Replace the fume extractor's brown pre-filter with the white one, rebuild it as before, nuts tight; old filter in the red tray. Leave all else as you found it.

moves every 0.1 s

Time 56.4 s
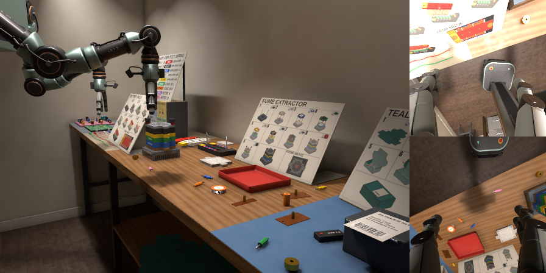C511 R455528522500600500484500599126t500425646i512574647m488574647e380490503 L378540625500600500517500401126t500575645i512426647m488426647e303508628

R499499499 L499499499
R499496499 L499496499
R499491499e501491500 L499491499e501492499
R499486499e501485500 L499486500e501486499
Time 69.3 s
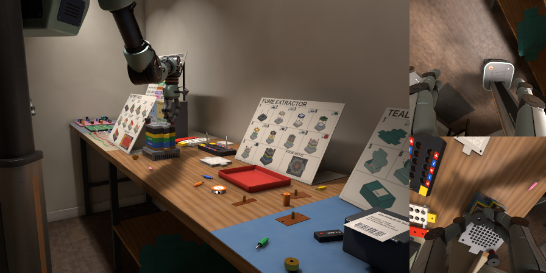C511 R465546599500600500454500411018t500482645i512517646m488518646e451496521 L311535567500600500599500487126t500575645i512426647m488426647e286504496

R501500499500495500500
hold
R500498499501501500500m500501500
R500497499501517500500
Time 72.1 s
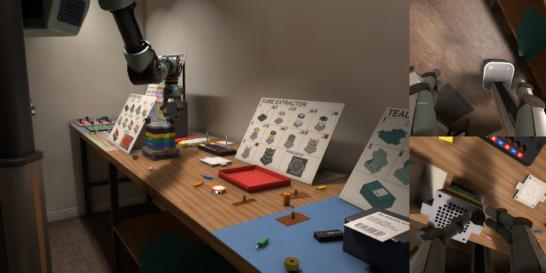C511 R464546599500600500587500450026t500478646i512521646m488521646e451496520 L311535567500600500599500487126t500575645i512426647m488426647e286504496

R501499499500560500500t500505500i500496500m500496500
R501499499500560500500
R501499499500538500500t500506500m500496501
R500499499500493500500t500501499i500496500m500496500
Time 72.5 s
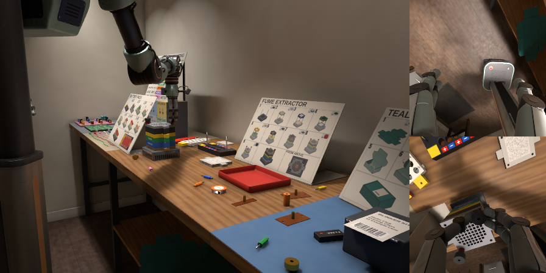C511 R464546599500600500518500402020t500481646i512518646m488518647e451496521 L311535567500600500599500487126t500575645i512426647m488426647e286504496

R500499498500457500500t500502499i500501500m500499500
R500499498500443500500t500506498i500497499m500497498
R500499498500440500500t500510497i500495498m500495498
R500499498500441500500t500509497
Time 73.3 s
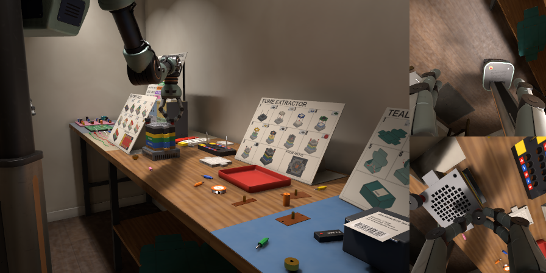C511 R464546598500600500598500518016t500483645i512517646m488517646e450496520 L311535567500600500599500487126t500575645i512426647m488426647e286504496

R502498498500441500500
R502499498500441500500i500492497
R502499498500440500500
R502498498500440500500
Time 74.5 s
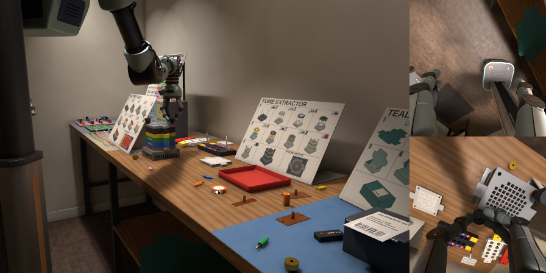C511 R465546598500600500408500540016t500484645i512517646m488517646e451496520 L311535567500600500599500487126t500575645i512426647m488426647e286504496

R501498500500439500500
R501498500500440500500
R500498500500441500500
R500498499500440500500t500507497i500494498m500493498
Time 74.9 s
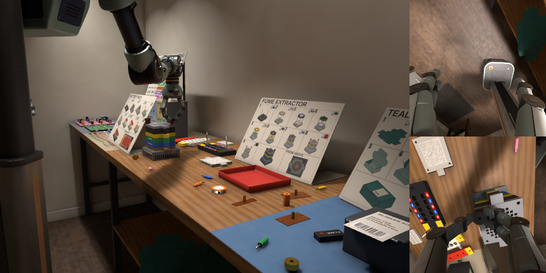C511 R465546599500600500411500455016t500484645i512517646m488517646e451496521 L311535567500600500599500487126t500575645i512426647m488426647e286504496

R500498499500441500500t500502500i500499500m500498500
R500498499500452500500t500499500i500501500m500501500
R500499498500492500500t500498500i500502500m500502500
R501499498501534500500t500497499i500503499m500503499
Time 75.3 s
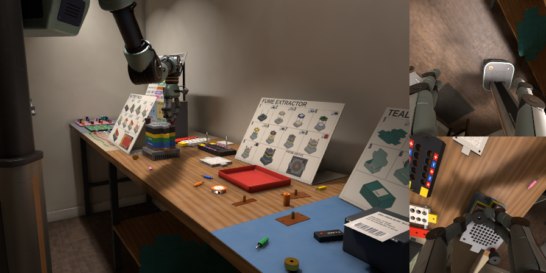C511 R465545599500600500447500415020t500482646i512519646m488519647e451495521 L311535567500600500599500487126t500575645i512426647m488426647e286504496

R501499498501555500500i500503500
R501499498500560500500m500502500
R500499498500559500500t500499500i500501500m500501500
R500499498500560500500i500499500
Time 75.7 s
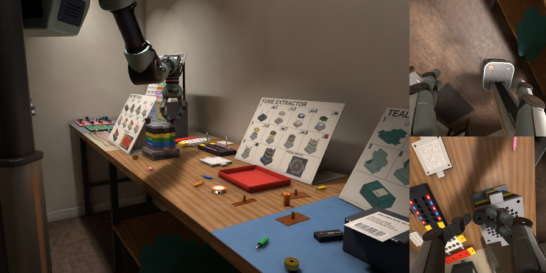C511 R465545598500600500402500479024t500480645i512521646m488522647e451496520 L311535567500600500599500487126t500575645i512426647m488426647e286504496

R500500498500561500500t500499500i500499500
R500499498500559500500
R500499498500559500500t500498500
R499499498500560500500
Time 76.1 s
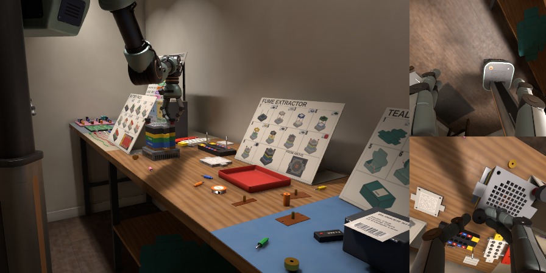C511 R465545598500600500421500561025t500479645i512521646m488522646e451496520 L311535567500600500599500487126t500575645i512426647m488426647e286504496

R499499498501560500500
R499499498501559500500
R500499498500559500500i500501500
R499499498500559501500
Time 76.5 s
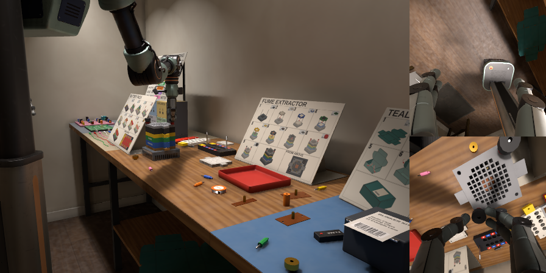C511 R465545598500600500495500600026t500478645i512521646m488522646e451496520 L311535567500600500599500487126t500575645i512426647m488426647e286504496

R499499499500559500500
R499499499500560500500
R499499500500560500500
R499499500501560500500
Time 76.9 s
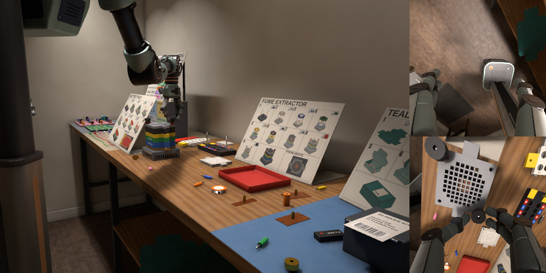C511 R464545598500600500572500569027t500478645i512522646m488522646e451496520 L311535567500600500599500487126t500575645i512426647m488426647e286504496

R500499500500559500500
R500499499500559500500
R500499500500560500500
R500499500500560500500
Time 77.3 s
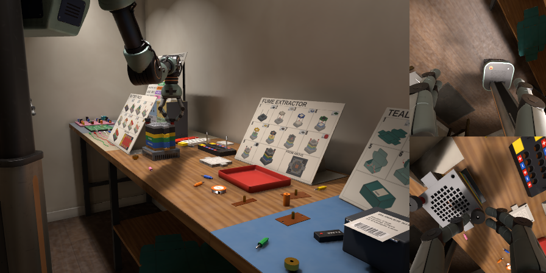C511 R464545598500600500600500493027t500478645i512522646m488522646e451496520 L311535567500600500599500487126t500575645i512426647m488426647e286504496

R500499500500561500500
R501499500500561500500
R501499500500559500500
R501499499500560500500
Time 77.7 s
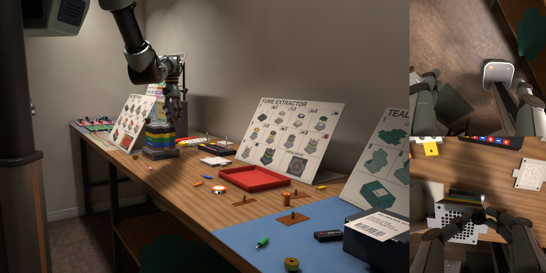C511 R464545599500600500559500420027t500478645i512522646m488522646e451496521 L311535567500600500599500487126t500575645i512426647m488426647e286504496

R501499499500558499500
R501499499500540499500
R500499499500517500500
R500499499500504500500
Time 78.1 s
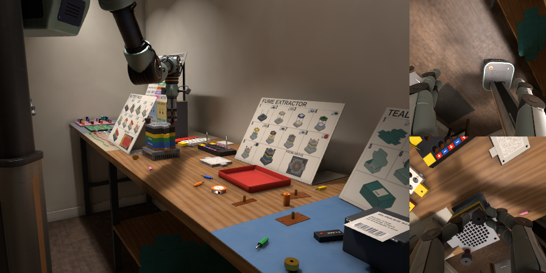C511 R465545599500600500506500400027t500478645i512522646m488522646e451495521 L311535567500600500599500487126t500575645i512426647m488426647e286504496

hold
Rt500501500i500498500m500498500
Rt500504500i500496500m500495500
R500499499500498500500i500496500
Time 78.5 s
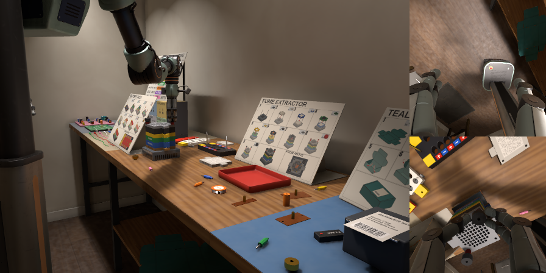C511 R465545599500600500506500400022t500480645i512519646m488519647e451495521 L311535567500600500599500487126t500575645i512426647m488426647e286504496

R499499498500480500500i500496500m500495500
R499499498500458500500t500501501i500496500m500501500
R499499498500444500500t500499500i500496500m500501500
R500499499500440501500t500502499i500499499m500498499
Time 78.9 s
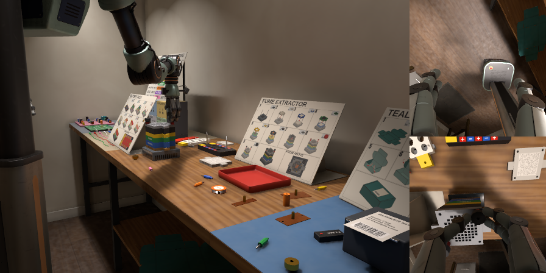C511 R464545599500600500562499421021t500479646i512517647m488519647e451496521 L311535567500600500599500487126t500575645i512426647m488426647e286504496

R500499498500440501500t500508497i500496498m500492498
R500499498501441500500t500513496i500492497m500490497
R500499497501440500500t500513495i500492497m500491497
R500499497500440500500t500508497i500495498m500495498
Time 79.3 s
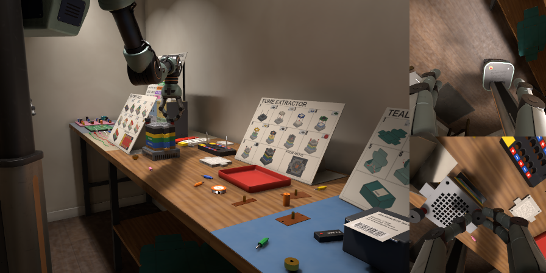C511 R464545599500600500599500484016t500482645i512516646m488516646e451496520 L311535567500600500599500487126t500575645i512426647m488426647e286504496

R501499497500441500500
R501499497500441500500t500509497i500494498m500494498
R501499497500440500500t500511496i500493498m500492497
R502499497500440500500i500492498
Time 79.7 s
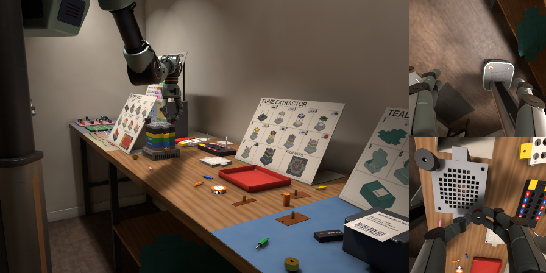C511 R464545598500600500569500573016t500482645i512516646m488516646e451496520 L311535567500600500599500487126t500575645i512426647m488426647e286504496

R502499497500441500500m500491497
R502499498500441500500t500511496
R503499498500440500500
R503499498500441500500
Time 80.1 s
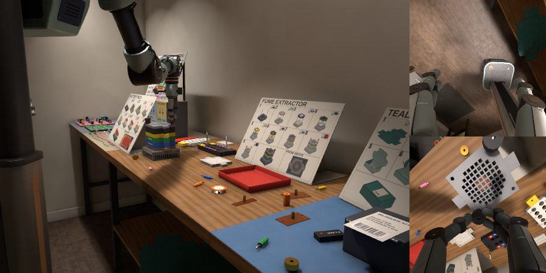C511 R464545598499600500491500600016t500483645i512516646m488516646e451496520 L311535567500600500599500487126t500575645i512426647m488426647e286504496

R503499498500440499500
R503499499500441499500
R503499499500440500500
R502499500500440500500
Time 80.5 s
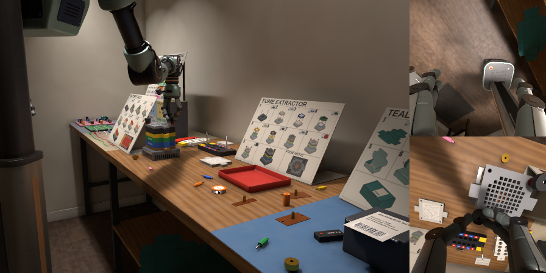C511 R465545598499600500419500559016t500483645i512516646m488516646e451496520 L311535567500600500599500487126t500575645i512426647m488426647e286504496

R502499500500441500500
R502499500500439499500
R502499500500440499500
R501499500500440500500
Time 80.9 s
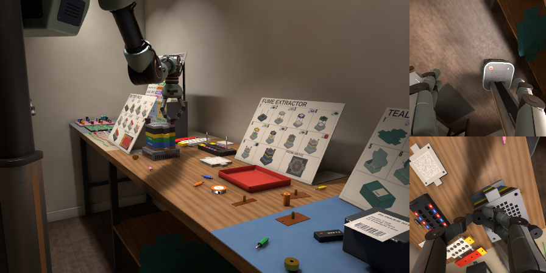C511 R465545598500600500402500478016t500483645i512516646m488516646e451496520 L311535567500600500599500487126t500575645i512426647m488426647e286504496

R501500500500441500500t500510496i500491497
R501500500500439500500t500505499i500496499m500495499
R500499500501439500500t500499500i500501500m500501500
R500500499500467500500t500498500i500502500m500502500
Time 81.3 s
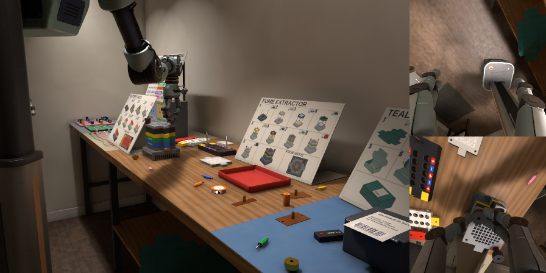C511 R465545599500600500451500413018t500482645i512517647m488518647e451495521 L311535567500600500599500487126t500575645i512426647m488426647e286504496

R501500499500512500500t500497500i500503500m500503500
R501500499500545500500
R501499498501558500500i500502500
R501499498500560500500i500501500m500501500
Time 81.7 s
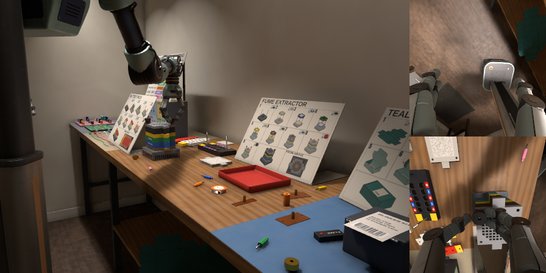C511 R465545598500600500410500457024t500479645i512520647m488521647e451496520 L311535567500600500599500487126t500575645i512426647m488426647e286504496

R501499498500560500500
R500499498500559500500
R500499498500559500500
R500499498500560500500
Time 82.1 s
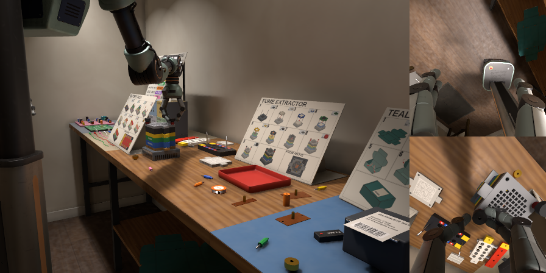C511 R465545598500600500408500540024t500479645i512521647m488521647e451496520 L311535567500600500599500487126t500575645i512426647m488426647e286504496

R500499498500559500500
R499499498500561500500
R499499498500560500500
R499499498500559500500
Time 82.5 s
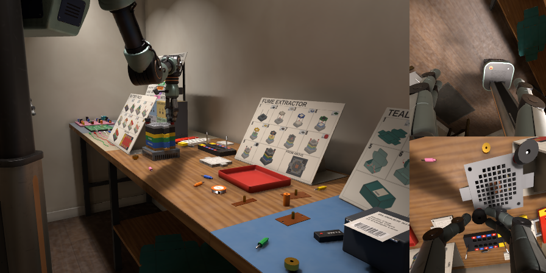C511 R465545598500600500470500596024t500479645i512521647m488521647e451496520 L311535567500600500599500487126t500575645i512426647m488426647e286504496

R499499499500559500500t500499500i500501500
R499499499500560500500
R499499499500560500500
R499499499500559500500t500499500
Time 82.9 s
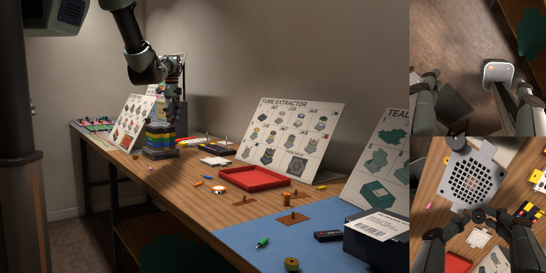C511 R464545598500600500553500585026t500479645i512522647m488521647e451496520 L311535567500600500599500487126t500575645i512426647m488426647e286504496

R500499499500560500500
R500499500501559500500
R500499500501561500500
R499499500500560500500
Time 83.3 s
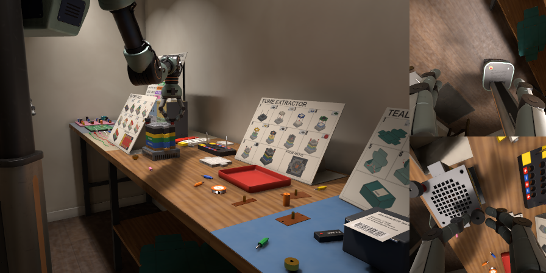C511 R464545598500600500599500515026t500478645i512522647m488521647e451496520 L311535567500600500599500487126t500575645i512426647m488426647e286504496

R500499500500558500500
R500499500500558500500
R500499500500560500500
R501499500500561500500
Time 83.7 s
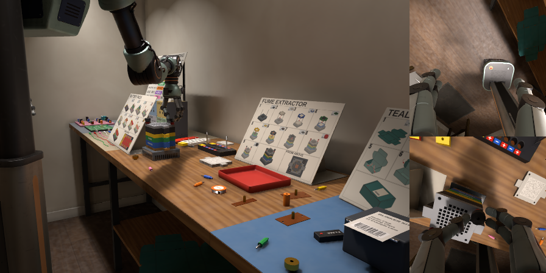C511 R464545599500600500576500436026t500478645i512522647m488521647e451496520 L311535567500600500599500487126t500575645i512426647m488426647e286504496

R501499499500559500500t500504500i500495500m500495500
R501499499500559500500
R501499499500546500500t500504500i500495500m500495500
R500499499500504500500t500499500i500494500m500499500
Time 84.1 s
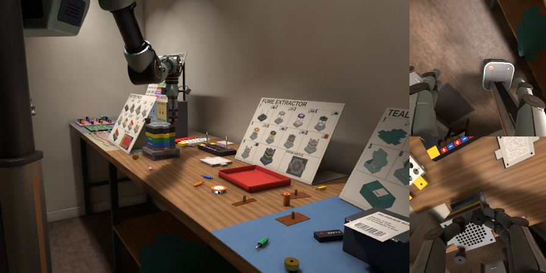C511 R464545599500600500518500402020t500481645i512517647m488518647e451496521 L311535567500600500599500487126t500575645i512426647m488426647e286504496

R500499499500462500500t500503499i500498499m500497499
R499499498500444500500t500508498i500496498m500494498
R499499498500441500500t500512496i500493497m500491497
R500498498500440500500i500492497m500491497
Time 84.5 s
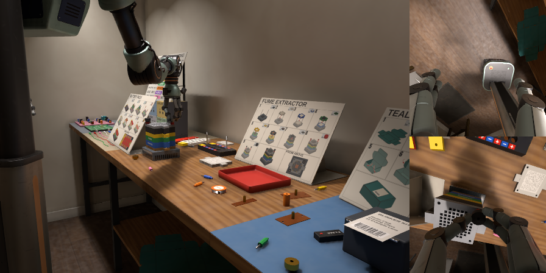C511 R464546599500600500582500443017t500482645i512516646m488517647e451496520 L311535567500600500599500487126t500575645i512426647m488426647e286504496

R500498498500441500500t500512496i500491497m500490497
R500498497500441500500
R500498497500441500500
R501498497500440500500t500512495i500491497m500490496
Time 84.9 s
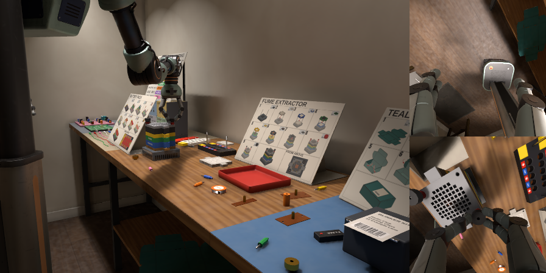C511 R464545598500600500597500524016t500482645i512515646m488516647e451496520 L311535567500600500599500487126t500575645i512426647m488426647e286504496

R501498497500441500500
R502498497500440500500
R502498497500441500500
R502498497500441500500
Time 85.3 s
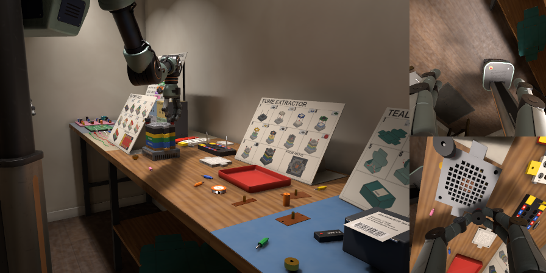C511 R464545598500600500545500589016t500483645i512515646m488516647e451496520 L311535567500600500599500487126t500575645i512426647m488426647e286504496

R502498498500440500500
R503498498500441500500
R503498498500439500500
R503498499500439500500
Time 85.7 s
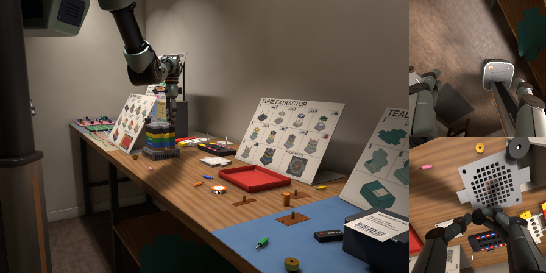C511 R464545598500600500462500592016t500483645i512516646m488516647e451496520 L311535567500600500599500487126t500575645i512426647m488426647e286504496

R503498499500441500500
R503498499500441500500
R503498499500441500500
R502498500500441500500
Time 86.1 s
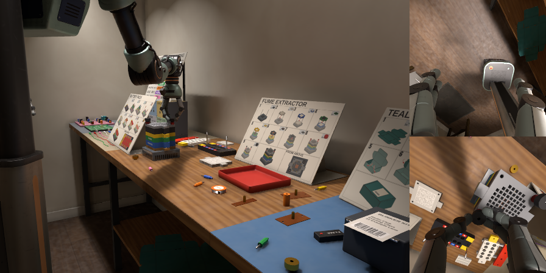C511 R465545598499600500405500532016t500483645i512516647m488517647e451496520 L311535567500600500599500487126t500575645i512426647m488426647e286504496

R502498500500440499500
R502498500501441499500
R501498500501440500500
R501498500500440500500t500509497i500493497m500491497
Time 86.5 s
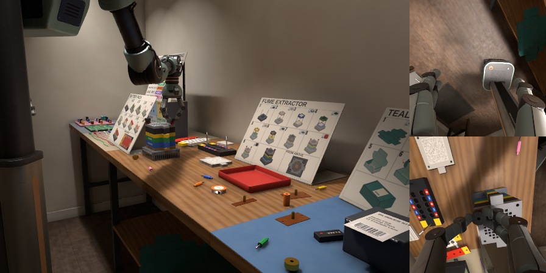C511 R465545598500600500408500460016t500483645i512516646m488517647e451496520 L311535567500600500599500487126t500575645i512426647m488426647e286504496

R501498500500439500500t500503499i500498499m500497499
R500498500500443500500t500499500i500501500m500501500
R501498499500462500500t500498500i500502500m500502500
Rt500497500i500503500m500503500
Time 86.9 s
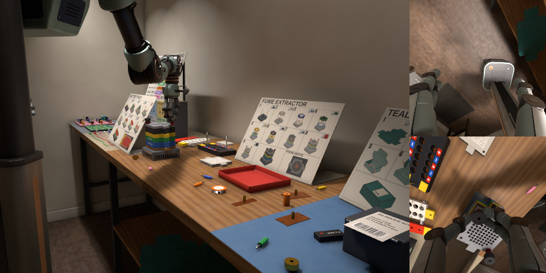C511 R465545599500600500462500407020t500481645i512518647m488519647e451495521 L311535567500600500599500487126t500575645i512426647m488426647e286504496

R501499499501497500500t500497500
Rt500498500i500502500
R500499498500500500500m500501500
hold
hold
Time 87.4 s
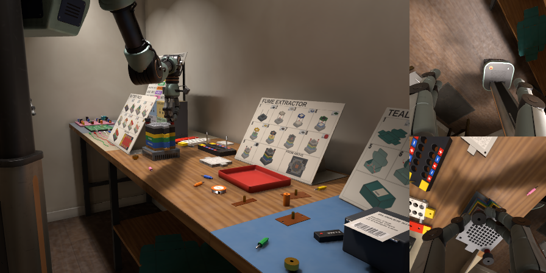C511 R465545599500600500463500407025t500479645i512520647m488521647e451496521 L311535567500600500599500487126t500575645i512426647m488426647e286504496

R500500499500524500500i500501500
R500500499500548500500t500499500
R501500499500559500500i500501500
R501500498500559500500i500501500
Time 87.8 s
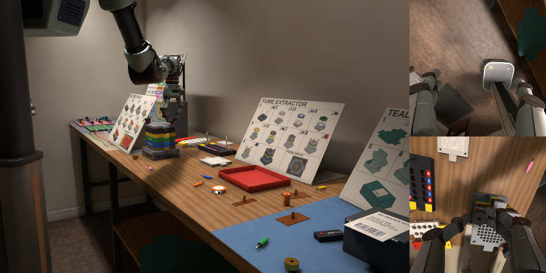C511 R465545599500600500427500431026t500478645i512521647m488522647e451495521 L311535567500600500599500487126t500575645i512426647m488426647e286504496

R501499498500559500500
R500499497500560500500
R500499498500561500500
R500499498500560500500
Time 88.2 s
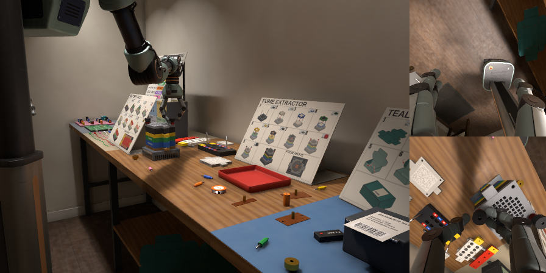C511 R465545598500600500402500519027t500478645i512521647m488522647e451496520 L311535567500600500599500487126t500575645i512426647m488426647e286504496

R500499498500560500500
R500499498500560500500
R499499498500559500500
R499499498500560500500
